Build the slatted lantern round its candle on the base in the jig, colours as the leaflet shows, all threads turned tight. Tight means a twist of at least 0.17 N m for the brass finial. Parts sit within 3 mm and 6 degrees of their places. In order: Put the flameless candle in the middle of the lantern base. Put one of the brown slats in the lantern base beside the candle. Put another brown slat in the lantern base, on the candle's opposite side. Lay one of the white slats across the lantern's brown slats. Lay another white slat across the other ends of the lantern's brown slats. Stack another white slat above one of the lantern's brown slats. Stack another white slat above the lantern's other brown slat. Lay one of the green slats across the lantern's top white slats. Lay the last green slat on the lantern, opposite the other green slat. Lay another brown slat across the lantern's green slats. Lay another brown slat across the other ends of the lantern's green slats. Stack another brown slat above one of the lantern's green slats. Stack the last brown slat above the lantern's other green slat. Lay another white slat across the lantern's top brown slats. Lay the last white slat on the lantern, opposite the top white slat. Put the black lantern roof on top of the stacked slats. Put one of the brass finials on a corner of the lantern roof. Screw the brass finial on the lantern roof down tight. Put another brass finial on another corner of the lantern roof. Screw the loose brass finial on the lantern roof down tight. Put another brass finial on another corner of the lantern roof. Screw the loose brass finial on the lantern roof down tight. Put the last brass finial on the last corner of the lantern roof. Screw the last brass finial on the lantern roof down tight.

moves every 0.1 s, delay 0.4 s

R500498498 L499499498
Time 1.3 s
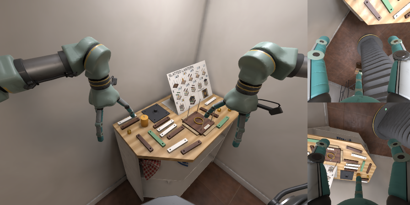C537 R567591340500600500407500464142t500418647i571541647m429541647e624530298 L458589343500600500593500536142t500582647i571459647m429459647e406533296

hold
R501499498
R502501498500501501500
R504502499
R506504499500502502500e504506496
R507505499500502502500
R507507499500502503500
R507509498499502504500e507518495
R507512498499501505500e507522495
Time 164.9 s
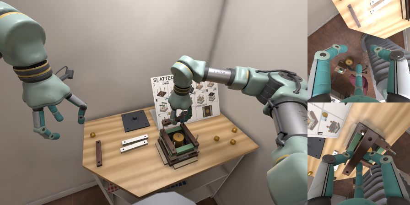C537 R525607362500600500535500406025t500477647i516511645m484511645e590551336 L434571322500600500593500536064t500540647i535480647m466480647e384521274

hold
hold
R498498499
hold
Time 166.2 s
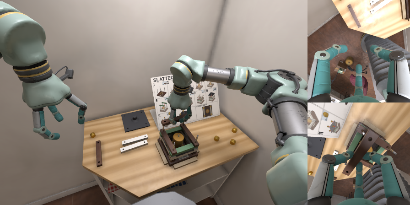C537 R524607363500600500535500406025t500477647i515511645m484511645e589551337 L434570322500600500593500536064t500540647i535480647m466480647e383521274

R498502502
R499504500i497496499
R500505499
R500505498
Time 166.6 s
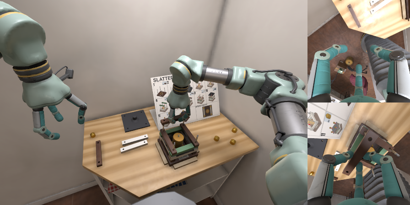C537 R523607365499600500535500406025t500477647i515511645m484511645e589552337 L434570322500600500593500536064t500540647i535480647m466480647e383521274

R500505498
R499505499
R499505499
R499505499
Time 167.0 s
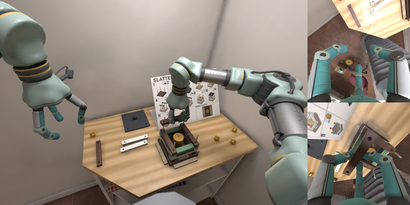C537 R523609366499600500536500407024t500477647i515511645m485511645e588553337 L434570322500600500593500536064t500540647i535480647m466480647e384521274

R500504499
R500502499
hold
hold
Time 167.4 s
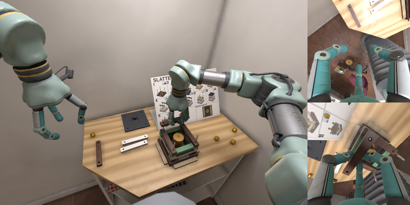C537 R523612366499600500535500406024t500477647i515511645m485511645e588554337 L434570322500600500593500536064t500540647i535480647m466480647e383521274

R500507498503500501500
R500515497505500502500
R500521497
R500520498
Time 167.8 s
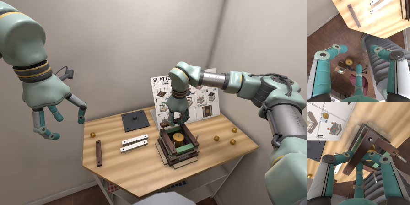C537 R523613366499600500535500407024t500477647i515511645m485511645e588555337 L434570322500600500593500536064t500540647i535480647m466480647e383521274

R499514499
hold
hold
hold
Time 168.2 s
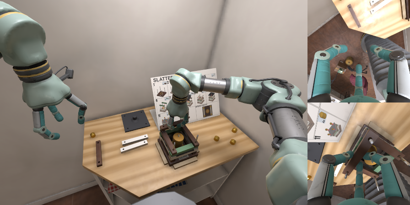C537 R523619366498600504535505407024t500477647i515511645m485511645e590558336 L434570322500600500593500536064t500540647i535480647m466480647e383521274

Rt500504499i499497499m501497499
R500495499t500501500i500499500m500499500
R500485499t500499500i501500500m499500500
R497472499t500498500i502501500m498501500
R485461497t500497499i503502500m497502500
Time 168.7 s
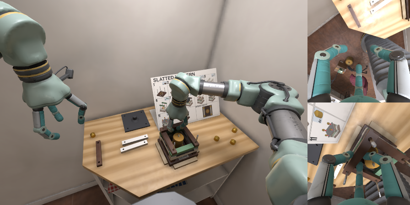C537 R523622366498600504535505407024t500477647i515511645m485511645e590560336 L434570322500600500593500536064t500540647i535480647m466480647e384521274

R471457494t500496500i504502500m496502500
R454466490499500499500t500496500i507503501m493503501
R442477488498500499500i507502501m493502501
R435486487498500499500i506501501
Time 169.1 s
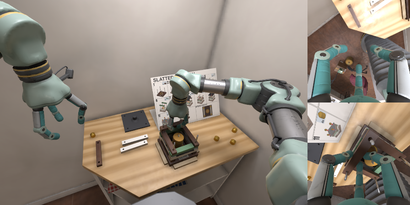C537 R523619366498600504535505407026t500476647i515512645m485512645e590558336 L434570322500600500593500536064t500540647i535480647m466480647e383521274

R436488488498500499500
R442490488m498500501
R451491489499500499500
R462493491i501500500m499500500
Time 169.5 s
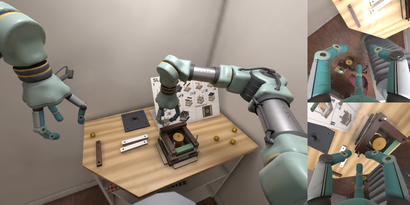C537 R508605363498600503535503407038t500471647i522515646m478515646e577551342 L434570322500600500593500536064t500540647i535480647m466480647e383521274

R473494494
R485496496500500500500
hold
hold
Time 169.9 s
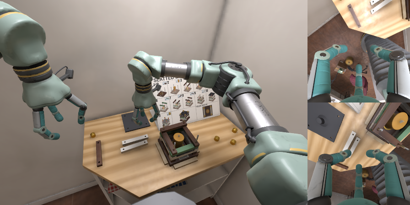C537 R487602359500600501535501406042t500471647i525515646m475515647e556548346 L434571322500600500593500536064t500540647i535480647m466480647e384521274

hold
hold
hold
R501499499
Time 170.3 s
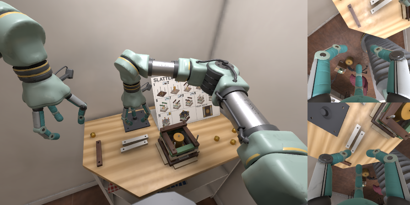C537 R479600358500600500536500407043t500471647i525515646m475515646e548547347 L434570322500600500593500536064t500540647i535480647m466480647e384521274

hold
R502499499
hold
R501499499
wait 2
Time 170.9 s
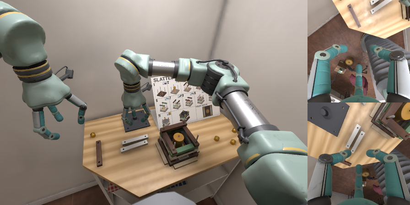C537 R479600358500600500536500407043t500471647i525515647m475515646e549547347 L434571322500600500593500536064t500540647i535480647m466480647e384521274

B501503505
B503510519
B504519537
B505524548
R493498497500500499500 B506525548
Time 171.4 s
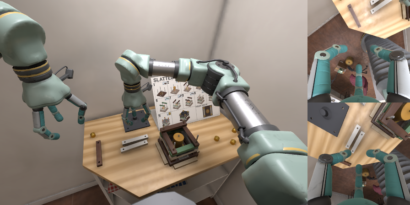C537 R479600358500600500536500407043t500471647i525515647m475515646e549547347 L434571322500600500593500536064t500540647i535480647m466480647e384521274

B505520538
B503511520
hold
hold
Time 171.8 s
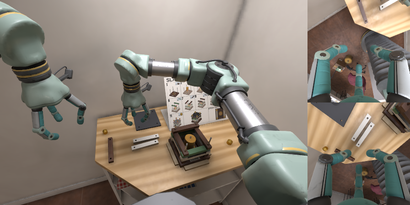C537 R478601357499600500536500407043t500471647i525515647m475515646e542547347 L433570321499600500593501536064t500540647i535480647m465480647e379521270

hold
hold
hold
hold
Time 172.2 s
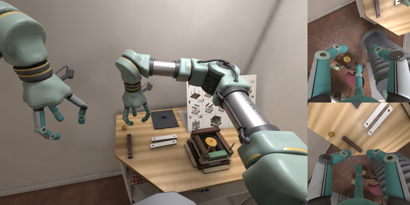C537 R481600358501600500535500406043t500471647i525515646m475515646e553547347 L436571322501600500593499536064t500540647i535480647m465480647e387521275

hold
hold
hold
hold
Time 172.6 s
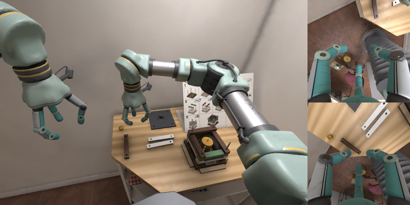C537 R479600358500600500536500407043t500471647i525515646m475515646e548547346 L434570322500600500593500536064t500540647i535480647m465480647e383521273

hold
R497505499500492500500t500499500m499500500
R494513498500484500500
R492523498500474500500
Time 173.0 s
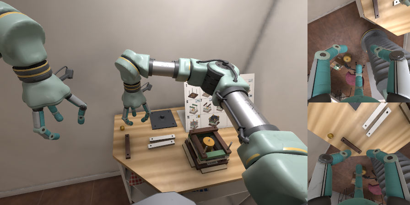C537 R479600358500600500535500406043t500471647i525515646m475515646e549547347 L434571322500600500593500536064t500540647i535480647m465480647e384521274

R490528498500467500500
R489532498500463500500
R488532497500461500500
R488532498500461501500
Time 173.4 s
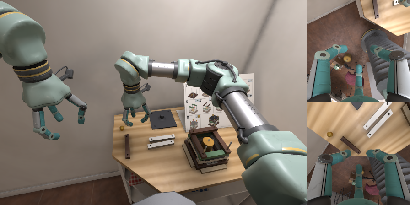C537 R478603358500600500544500410043t500470647i525515646m474515646e548548347 L434571322500600500593500536064t500540647i535480647m465480647e384521274

R488532498500461501500
R488531498500462501500
R489531498501463500500
R490528498501466500500
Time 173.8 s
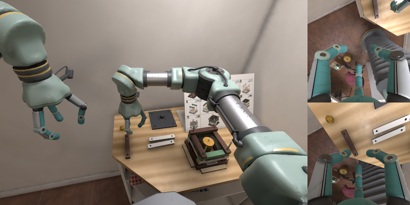C537 R474614357500600500578499438044t500470647i525515646m474515646e544553347 L434571322500600500593500536064t500540647i535480647m465480647e384521274

R491524498501470500500
R493519498500477501500
R496513499500483501500
R499507499500491500500
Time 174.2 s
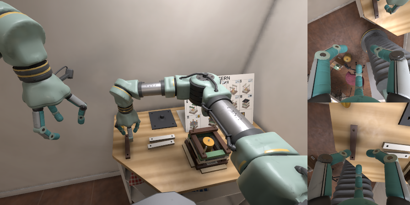C537 R470626357500600500599500483044t500470647i525515646m474515646e539558346 L434571322500600500593500536064t500540647i535480647m465480647e384521274

hold
hold
hold
R500504498
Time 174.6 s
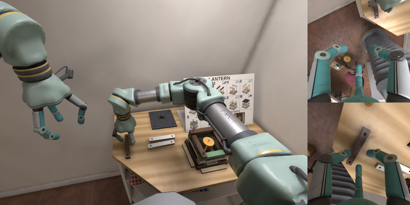C537 R467634357500600500599500513044t500470647i525515646m474515646e535561346 L434571322500600500593500536064t500540647i535480647m465480647e384521274

R500509497
R500515497
R501516499
R501515500
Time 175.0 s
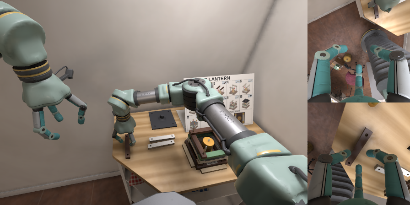C537 R467636357500600500598500518044t500470647i525515646m474515646e535561346 L434570322500600500593500536064t500540647i535480647m465480647e384521274

R501513499
R501509499
R501506499
hold
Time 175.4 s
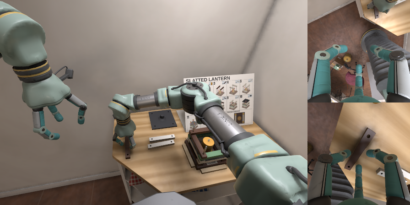C537 R466641356500600500598500518044t500470647i525515646m474515646e534565345 L434571322500600500593500536064t500540647i535480647m465480647e384521274

hold
R500499499
hold
hold
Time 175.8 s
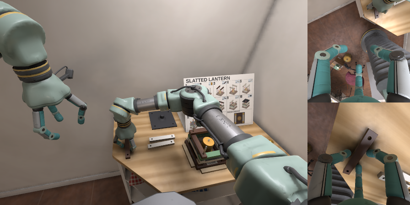C537 R466645356500600500598500518044t500470647i525515646m474515646e534567345 L434571322500600500593500536064t500540647i535480647m465480647e384521274

R501499499t500505500i497498500m503498500
Rt500512500i490494500m510494500
hold
Rt500504499i496497499m504498499
Rt500504497i495496497m505496497
Rt500505497m503496497
R501496499t500509497i494494498m506495498
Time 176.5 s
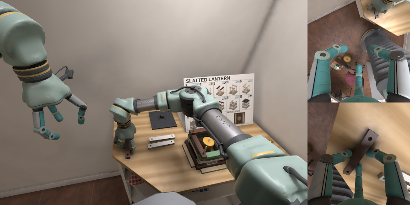C537 R466645356500600500598500518040t500472647i524514647m475514646e534568345 L434571322500600500593500536064t500540647i535480647m465480647e384521274

R504485498500499500500i496495498m504495498
R510472497500496501500t500508498i494495498m506496498
R528464495500487501500e531480505
R546462491500478500500
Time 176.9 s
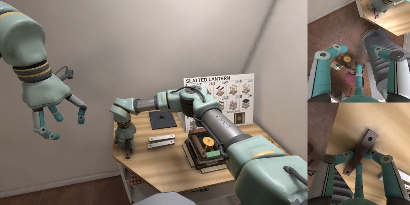C537 R466645357500600500598500518028t500477647i517511646m482511646e534568345 L434571322500600500593500536064t500540647i535480647m465480647e384521274

R559463489500472500500i497495498m502495499
R563465488500470500500
R564465488500470500500
R563465488499470499500t500508497i499494499m501494499
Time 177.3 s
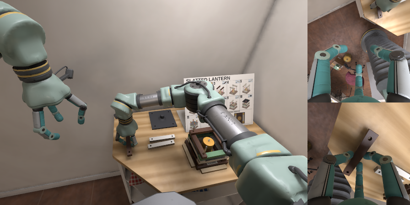C537 R470638356500600500597500524024t500478647i515511646m485512645e539563346 L434571321500600500593500536064t500540647i535480647m465480647e384521274

R562465487499470499500
R562465487499470499500i498496498m503496498
R563465488500470499500
R563466488500470499500
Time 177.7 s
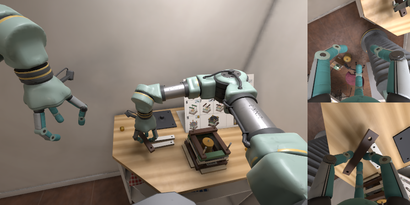C537 R492626352499600501581500558023t500477647i514511645m485511645e562553346 L434572322500600500593500536064t500540647i535480647m465480647e383522274

R564470487500470499500
R566475487499471499500
R568482487499471499500
R568489487500471500500
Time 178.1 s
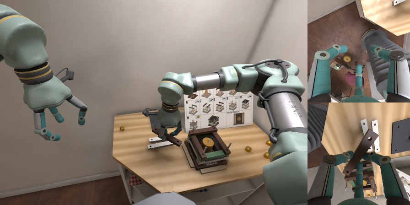C537 R513615348499600500558500582023t500477647i514511645m486511645e585543338 L434572322500600500593500536064t500540647i535480647m465480647e383522274

R562496488500473500500
R553502490500477499500
R535509493500482498500
R519514496500487499500
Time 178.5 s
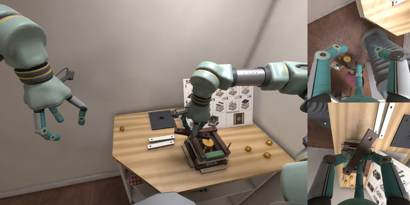C537 R537604344500600500523500597023t500477647i514511645m486511645e607539323 L434572322500600500593500536064t500540647i535480647m465480647e383522274

R507512498500492499500
R502505499500497499500
hold
hold
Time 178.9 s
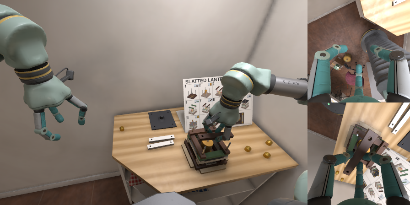C537 R560604340499600500487499599023t500477647i514511645m486511645e622546307 L434571322500600500593500536064t500540647i535480647m465480647e383522274

hold
hold
R498498498
hold
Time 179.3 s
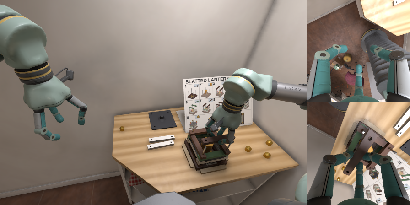C537 R562608340500600500480500598023t500477647i514511645m486511645e624548305 L434572322500600500593500536064t500540647i535480647m465480647e383522274

hold
R499498499
hold
Rm501495499
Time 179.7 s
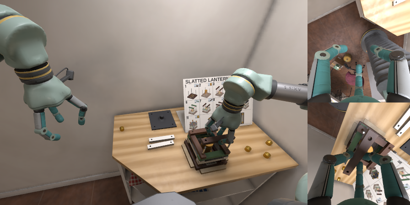C537 R562608340500600500481500598023t500477647i514511645m486511645e623548305 L434572322500600500593500536064t500540647i535480647m465480647e383522274

hold
R500499497
R500499495m502496498
R501500493
R501500492501501500500
R501500492
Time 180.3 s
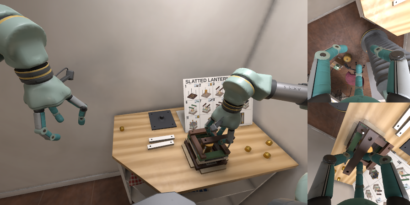C537 R562608340500600500481500598023t500477647i514511645m486511645e623548306 L434572322500600500593500536064t500540647i535480647m465480647e383522274

R501500492
R500501494
R500503496
R500505498
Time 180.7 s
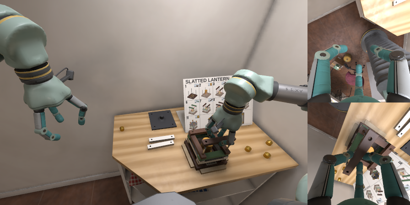C537 R562608338500600501481500598023t500477647i514511645m486511645e624549304 L434572322500600500593500536064t500540647i535480647m465480647e383522274

R500505498
R500505498
R499505498
R499505499
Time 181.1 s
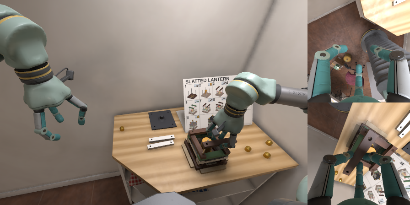C537 R562609336500600501481499598023t500477647i514511645m486511645e625550303 L434572322500600500593500536064t500540647i535480647m465480647e383522274

R499505499501500500500
R500505498
R500504498
hold
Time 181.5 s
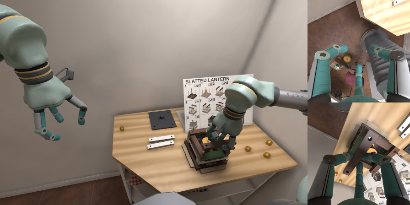C537 R562612336500600501482499598023t500477647i514511645m486511645e625550303 L434572322500600500593500536064t500540647i535480647m465480647e383522274

hold
hold
R499506500496500499500
R499514501492500498500
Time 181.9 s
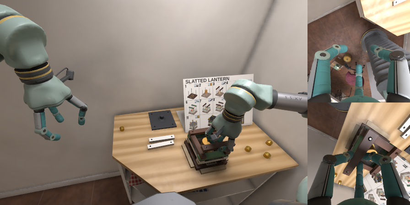C537 R562614336500600502482498598023t500478647i514511645m486511645e625551303 L434572322500600500593500536064t500540647i535480647m465480647e383522274

R499521501492500498500
R499521500
R499514498
hold
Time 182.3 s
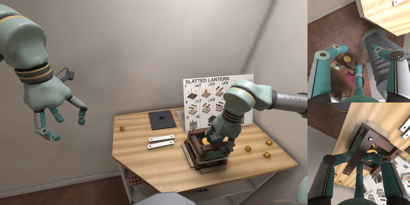C537 R562614336500600501482499598023t500478647i514511645m486511645e625551304 L434572322500600500593500536064t500540647i535480647m465480647e383522274

hold
hold
R500498499
Rt500506498i498497499m502497499
